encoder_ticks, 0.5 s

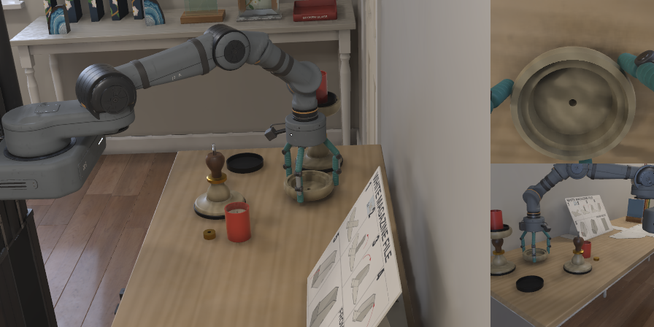R joints -10 -24 75 54 -16 59 -26, 621 297 17, 0 0 -100, -70 71 0, 128. Torso joints 820. Base. Camera 679 -1455 931, -11 90 -43, 99 9 -7
1936,1775,2906,2667,1865,2716,1748,128,820,0,0,2048

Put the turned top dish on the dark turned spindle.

1937,1775,2908,2667,1866,2713,1749,116,820,0,0,2048
